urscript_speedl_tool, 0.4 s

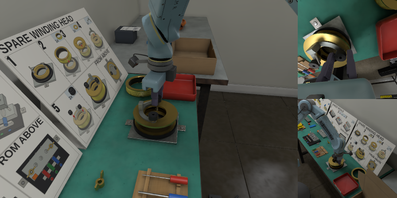R 29 318 490, 0 100 -1, 38 1 93, 31. Camera 1171, 0 56 83, 100 1 0

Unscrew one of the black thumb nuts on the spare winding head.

speedl(in_tool([-0.017, -0.006, -0.002, -0.01, 0.01, 1.27]), a=5)
rq_move(145)
